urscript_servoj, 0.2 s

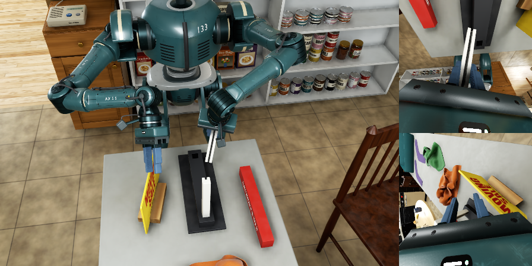R joints 77 38 -70 110 43 -88 -58, 568 -150 202, 69 -4 -72, -62 -55 -56, 36. L joints 107 16 -107 79 -53 93 40, 436 52 185, -37 -1 -93, -28 -95 12, 21. Torso joints 357. Base. Camera 1253 -115 1045, -69 10 -72, 15 99 0
servoj([1.3364, 0.6656, -1.2179, 1.9128, 0.7423, -1.5438, -1.0203]) # right
rq_move(171) # right
servoj([1.8692, 0.2869, -1.8693, 1.3739, -0.9195, 1.6212, 0.6920]) # left
rq_move(206) # left
set_torso([0.357])
set_base([0.000, 0.000, 0.0000])

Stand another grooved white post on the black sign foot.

servoj([1.4083, 0.6707, -1.2493, 1.8377, 0.9191, -1.5723, -1.3525]) # right
servoj([1.7943, 0.1126, -1.8852, 1.1499, -0.7746, 1.7713, 0.8187]) # left
rq_move(255) # left
set_base([0.000, 0.000, 0.0001])
